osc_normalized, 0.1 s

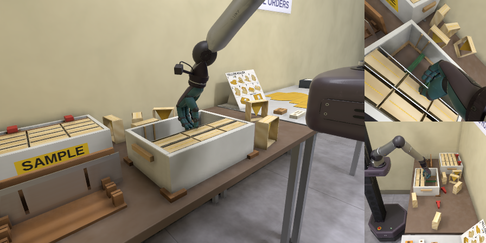R 532 53 911, -35 3 -94, 93 14 -34, 20, tips 15 29 124, 21 65 125, 4 64 125, -13 65 122, -28 67 109. Base. Camera 20 496 1145, 75 -59 -31, -63 -78 -5

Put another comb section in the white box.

[0.000, 0.000, 0.023, 0.000, 0.000, 0.000, 0.57, 0.000, 0.000, 0.000, 0.000, 0.000, 0.000, 0.000, 0.000, 0.000, 0.000, 0.000, 0.000, 0.000, 0.000, 0.000, 0.000, 0.000, 0.000]
